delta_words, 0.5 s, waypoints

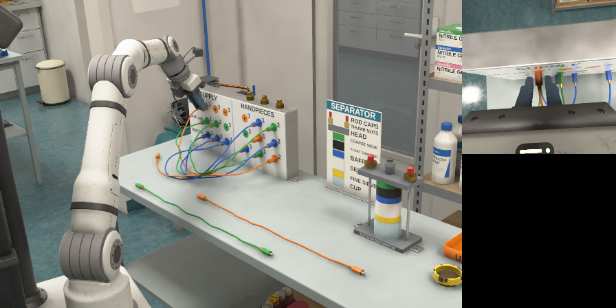R -128 564 1827, 38 86 33, 65 0 -76, 19. Base. Camera 722, -2 37 93, 100 6 0

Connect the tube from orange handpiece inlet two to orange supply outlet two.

R left 55 up 33 near 21 ccw 16 B500500500
